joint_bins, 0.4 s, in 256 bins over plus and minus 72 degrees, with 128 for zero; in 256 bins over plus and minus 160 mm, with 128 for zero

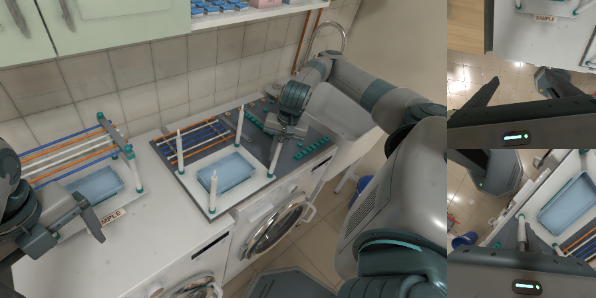R joints 81 47 -82 143 -93 96 -10, 389 -198 124, 1 -1 -100, 96 27 0, 17. L joints 115 67 -102 107 -78 98 -140, 532 433 265, 0 0 -100, 0 -100 0, 128. Torso joints 729. Base. Camera 232 422 736, 37 -61 -70, -81 -58 7

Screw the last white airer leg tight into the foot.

127 128 129 128 127 129 213 25 128 128 128 128 128 128 128 255 129 128 128 128
